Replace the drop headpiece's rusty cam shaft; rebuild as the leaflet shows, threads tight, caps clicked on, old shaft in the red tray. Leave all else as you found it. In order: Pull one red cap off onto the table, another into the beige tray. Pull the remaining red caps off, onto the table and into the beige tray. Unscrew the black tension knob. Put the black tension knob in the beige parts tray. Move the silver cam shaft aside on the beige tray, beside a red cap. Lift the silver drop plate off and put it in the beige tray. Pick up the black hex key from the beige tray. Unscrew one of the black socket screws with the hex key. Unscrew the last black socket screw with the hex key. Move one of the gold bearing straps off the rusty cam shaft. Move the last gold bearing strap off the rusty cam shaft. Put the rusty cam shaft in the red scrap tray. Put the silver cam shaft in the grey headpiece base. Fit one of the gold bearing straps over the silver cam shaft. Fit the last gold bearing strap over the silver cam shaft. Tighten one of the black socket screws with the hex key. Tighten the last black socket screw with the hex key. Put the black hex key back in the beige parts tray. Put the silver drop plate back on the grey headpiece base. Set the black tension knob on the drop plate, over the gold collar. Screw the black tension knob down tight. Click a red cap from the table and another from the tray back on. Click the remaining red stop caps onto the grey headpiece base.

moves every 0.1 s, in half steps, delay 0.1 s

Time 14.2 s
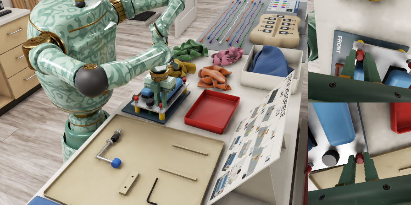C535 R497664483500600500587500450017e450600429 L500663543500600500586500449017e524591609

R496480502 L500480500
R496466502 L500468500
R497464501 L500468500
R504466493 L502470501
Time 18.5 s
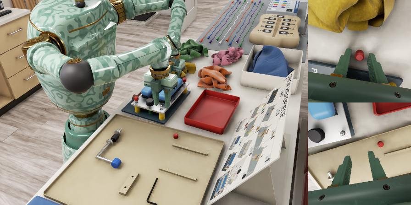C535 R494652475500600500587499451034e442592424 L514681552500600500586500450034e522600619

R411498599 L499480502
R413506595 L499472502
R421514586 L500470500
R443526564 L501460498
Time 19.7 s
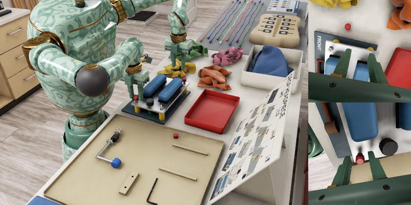C535 R472663498500600500587500450034e450600430 L522652536500600500586500450034e523585608

L525524450
L514532473
L505538491
L501536498
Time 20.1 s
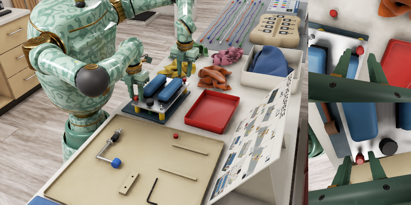C535 R473663498500600500587500451034e450600430 L526658529500600500586500450034e525589600

L499534502
L499524502
hold
hold
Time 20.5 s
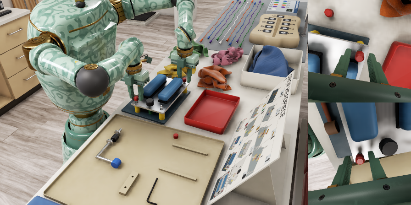C535 R473663498500600500587500451034e450600430 L525663529500600500586500450034e525592600

R500500500500500500466 L500498500500500500466
hold
hold
hold
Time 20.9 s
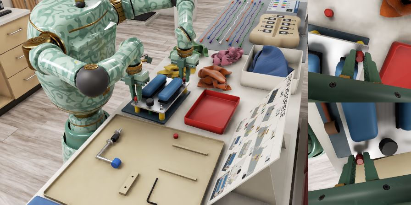C535 R473663498500600500587500451017e450600430 L526663529500600500586500450017e525592600

hold
R497492501 L500492500
R497480501 L500480500
R499468502 L500468500
R499468502 L498468499
R495470497 L499470502
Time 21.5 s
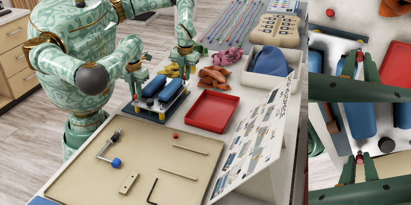C535 R472659498500600500587500451017e450597430 L526659529500600500586500450017e525589600

R491468492 L500466507
R472472476 L500468531
R448482455 L503478562
R435514445500500500500 L503516574
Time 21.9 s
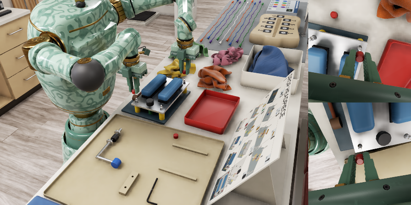C535 R468653495500600500587500451017e443594424 L526653533500600499586500450017e523586607

R439554450 L503564562
R457582463 L503594539
R476592479 L502598520
R489582491 L499580509e505534496
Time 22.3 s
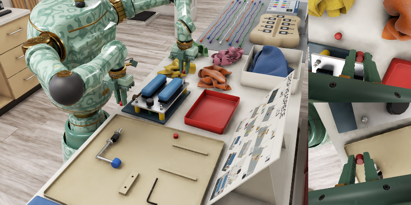C535 R458665485500600500587500451017e434603417 L527667544499600500586500450017e523595614

R495560497 L498558503
R497542501 L497542501
R499534502 L497534501
R500524500 L500522500
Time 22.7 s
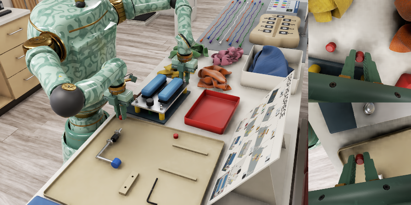C535 R457678485500600500587500451017e434609418 L527679545500600500587500450017e524599613

L500510500
hold
hold
R500500500 L500500500
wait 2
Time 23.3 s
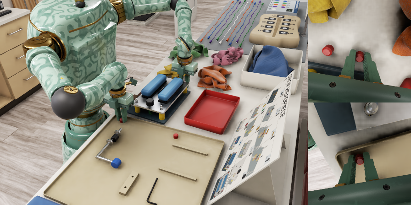C535 R457680485500600500587500450017e434610418 L527681545500600500586500450017e524600613

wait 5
R500500500500500500517 L500500500500500500517
hold
hold
hold
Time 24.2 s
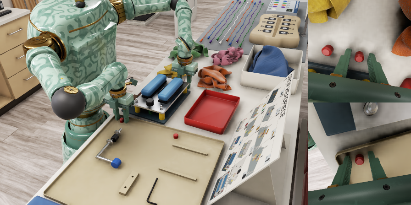C535 R457680485500600500587500451034e434610418 L527681545500600500586500450034e524600613

hold
R497488501 L497488501
R497474501 L497474501
R500462500 L499460502
R500454500500504500500 L499452502
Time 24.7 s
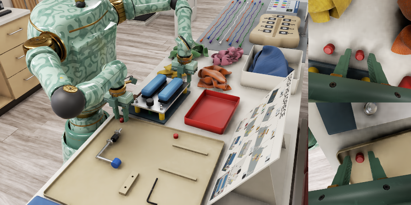C535 R457677485500600500587500451034e433607417 L527677545500600500587500450034e524598614

R505438503500524500500 L499432502
R516422505500552500500 L500408507500498500500
R524428507500578500500 L499398525
R529448510500594500500 L497406547
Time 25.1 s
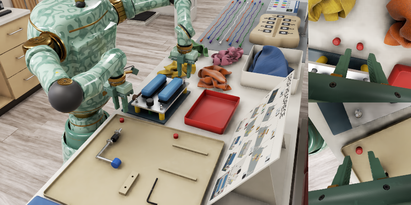C535 R459663485500600500571500430034e434601418 L527661546500600499587499450034e521589619

R531466511500600500500 L497438561
R531476511500602500500 L497478561
R532484509500602500500 L498498543
R530492508500600500500 L499502518
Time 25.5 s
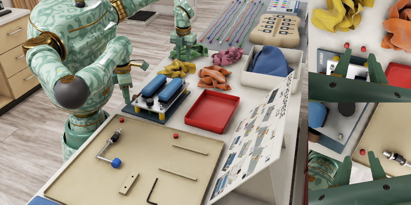C535 R466656487500600500505500400034e439604421 L526651558500600499587499450034e516587630

R531496507500602500500 L500500504
R530496508501602498500
R532498509501602498500
R530500508500602500500
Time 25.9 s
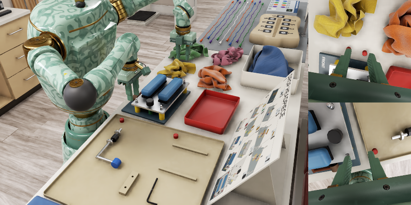C535 R472655489500600500436500423034e443609424 L526651559500600500587500450034e515587631

R530500508500600500500
R530500508500600500500
R530502508500600500500
R530502508500600500500e517518519
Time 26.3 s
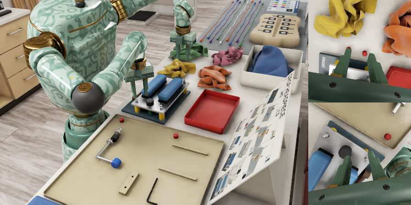C535 R479655491500600500401500488034e447615428 L526651559500600500587500450034e515587631

R529502510499596497500e517512519
R525502508499586497500
R518506506500564500500
R510512503500538500500
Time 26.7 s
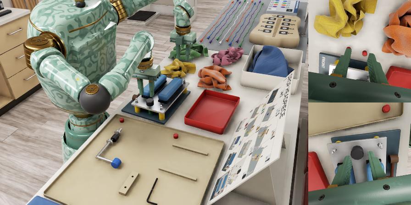C535 R485655492500600500415500552034e450618432 L526651560500600500587500450034e515587631

R505510503500518500500
R502504501
hold
R498500499501500498500
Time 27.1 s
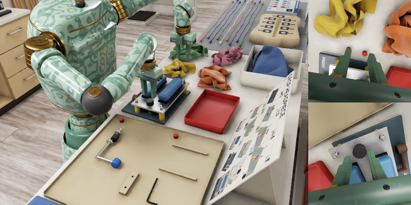C535 R486657493500600500422500563034e450619433 L526651559500600500587500450034e515587631

hold
R500500500500500500503
R500506500500510500500
R498518499500522500500
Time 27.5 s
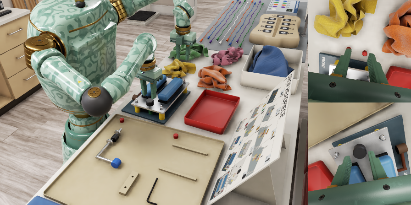C535 R486657493500600500423500563037e450620432 L526651559500600500587500450034e515587631

R498526499500520500500
R500528500500510500500
R499524502
R498518499
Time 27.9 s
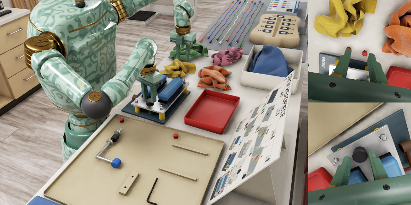C535 R486663493500600500430500572037e448625433 L526651559500600500587500450034e515587631

R498510499
hold
hold
hold
hold
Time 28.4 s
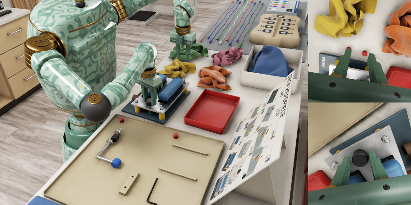C535 R486665493500600500430500572037e448625433 L526651559500600500587500450034e515587631

R499498502500500500463
hold
hold
hold
R500500500498486499500
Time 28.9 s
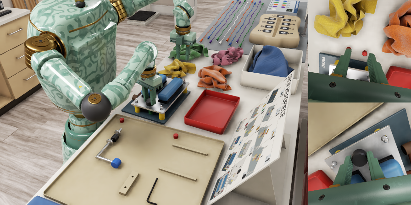C535 R486665493500600500430500572030e448625433 L526651559500600500587500450034e515587631

R500498500498442499500
R500498500498402499500e507454488
R500498500498384499500
R500498500498382499500
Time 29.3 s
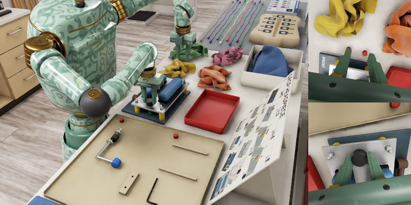C535 R486665493500600500402500519030e449618431 L526651559500600500587500450034e515587631

R500498500498382499500
R500498500498382499500
R500498500498382499500
R500498500498380499500
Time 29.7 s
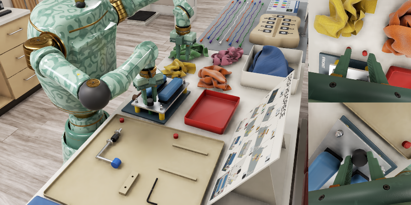C535 R486665493500600500422500438030e450610430 L526651559500600500587500450034e515587631

R500498500498382499500
R500498500498382499500
R500498500498382499500
R500498500498380499500
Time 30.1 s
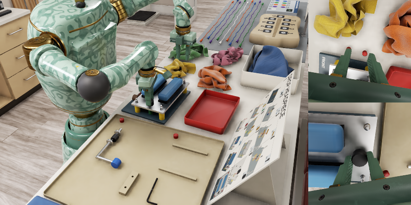C535 R486665493500600500498500400030e450603430 L526651559500600500587500450034e515587631

R500498500498382499500
R500498500498384499500
R500498500498382499500
R500498500498382499500
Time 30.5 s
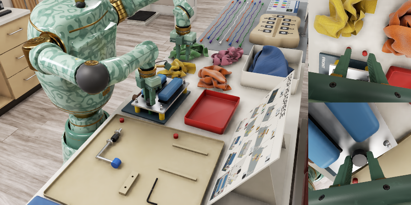C535 R486665493500600501575501434030e451596431 L526651559500600500587500450034e515587631

R500498500498382499500
R500498500498382499500
R500498500498384499500
R500498500498384499500
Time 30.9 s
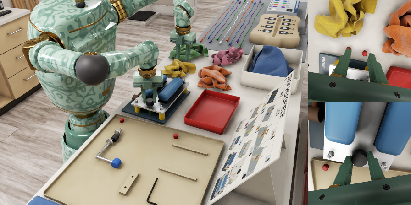C535 R486665493499600500599501515030e451590432 L526651559500600500587500450034e515587631

R500498500498382499500
R500498500500380500500
R502498501500382500500
R502498501500396500500
